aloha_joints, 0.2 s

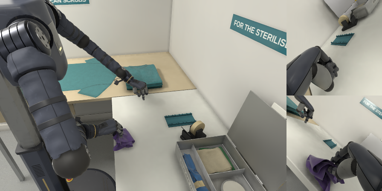R joints 17 42 -102 107 -64 -71 111, 303 -94 925, 50 14 -86, 83 23 52, 1, tips 15 34 125, 22 51 126, 4 50 126, -13 47 122, -28 49 109. L joints 31 46 -74 80 -29 2 81, 517 181 907, 25 -23 -94, -70 63 -34, 0, tips 21 -45 81, 17 -48 125, 6 -44 74, -10 -40 67, -22 -39 60. Torso joints 941. Base. Camera 236 -794 1611, 23 80 -56, 96 -28 -1
[0.542, 0.804, -1.294, 1.391, -0.512, 0.039, 1.412, 0.00, 0.021, -0.045, 0.081, 0.017, -0.048, 0.125, 0.006, -0.044, 0.074, -0.010, -0.040, 0.067, -0.022, -0.039, 0.060, 0.299, 0.725, -1.781, 1.874, -1.118, -1.245, 1.940, 0.01, 0.015, 0.034, 0.125, 0.022, 0.051, 0.126, 0.004, 0.050, 0.126, -0.013, 0.047, 0.122, -0.028, 0.049, 0.109, 0.941, 0.000, 0.000, 0.000]

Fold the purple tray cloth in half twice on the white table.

[0.542, 0.803, -1.294, 1.391, -0.512, 0.039, 1.413, 0.00, 0.021, -0.045, 0.081, 0.017, -0.048, 0.125, 0.006, -0.044, 0.075, -0.010, -0.040, 0.067, -0.022, -0.039, 0.060, 0.275, 0.703, -1.772, 1.856, -1.120, -1.278, 1.943, 0.00, 0.016, 0.047, 0.121, 0.021, 0.043, 0.123, 0.004, 0.045, 0.124, -0.013, 0.047, 0.122, -0.028, 0.050, 0.109, 0.941, 0.000, 0.000, 0.000]
